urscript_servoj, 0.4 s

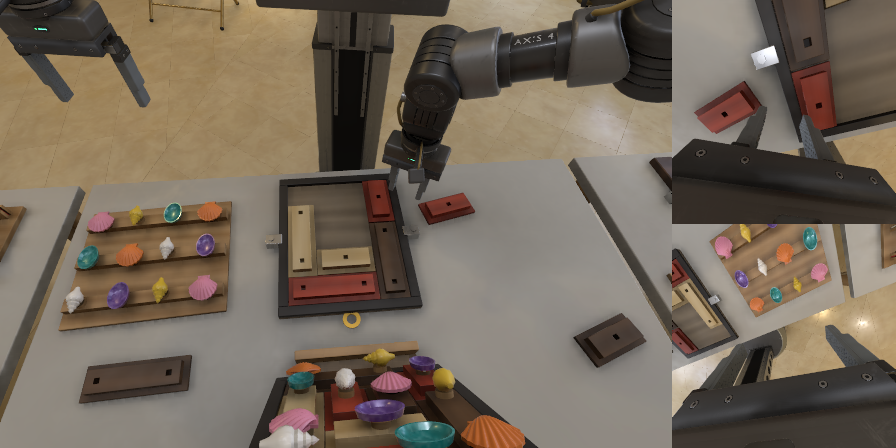R joints 126 54 -117 131 -79 17 164, 404 -349 1072, 0 0 -100, 0 -100 0, 110. L joints 86 16 -119 126 -67 -20 -3, 349 141 842, 0 0 -100, -34 -94 0, 47. Torso joints 771. Camera 807 32 1393, -54 -4 -84, -9 100 1
servoj([2.1916, 0.9392, -2.0361, 2.2850, -1.3774, 0.3008, 2.8620]) # right
rq_move(0) # right
servoj([1.5065, 0.2797, -2.0697, 2.2063, -1.1735, -0.3480, -0.0502]) # left
rq_move(145) # left
set_torso([0.771])

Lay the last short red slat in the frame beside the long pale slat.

servoj([2.1881, 0.9378, -2.0370, 2.2854, -1.3757, 0.2967, 2.8636]) # right
servoj([1.5238, 0.5277, -2.1559, 2.2661, -1.1019, -0.4072, -1.0112]) # left
set_torso([0.773])
